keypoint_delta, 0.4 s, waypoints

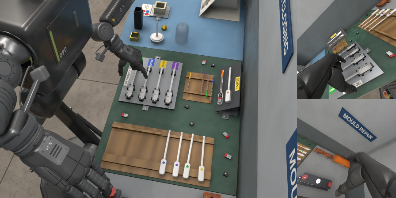R -134 608 273, 0 100 0, 93 0 -35, 96, tips 15 -12 123, 21 106 124, 4 106 125, -13 107 122, -28 104 102. L -64 1043 908, 5 100 -2, -98 5 19, 59, tips 16 3 125, 15 -99 125, 6 -44 75, -10 -40 66, -21 -39 59. Base. Camera 1102, 0 80 60, 100 0 0

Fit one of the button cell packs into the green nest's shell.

R500500499500501501500501501 L570501459513495481460504509t500481482i500521483m500500501r500499500l501500499 B499500500
